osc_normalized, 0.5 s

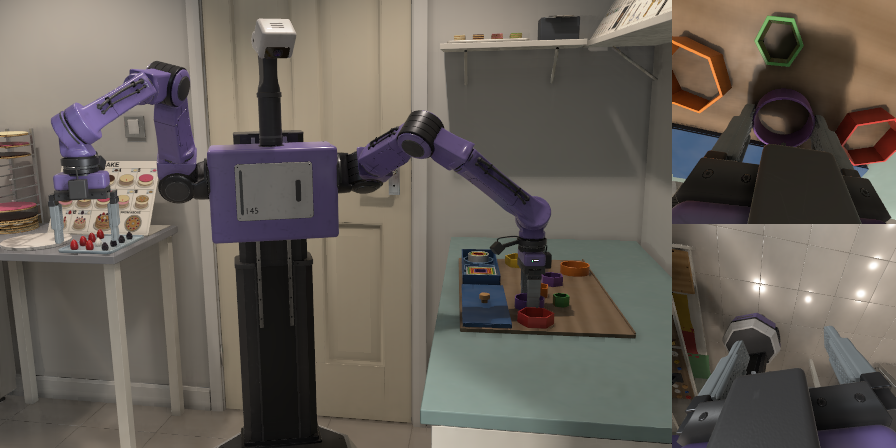R 521 -389 1064, 0 0 -100, 0 -100 0, 94. L 355 604 814, 0 0 -100, 97 -22 0, 70. Camera 1881 -90 1344, -97 14 -20, 14 99 -2

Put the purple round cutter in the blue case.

[0.000, 0.000, 0.000, 0.000, 0.000, 0.000, -1.00, -0.025, 0.002, 0.256, -0.003, 0.003, 0.029, -0.27]
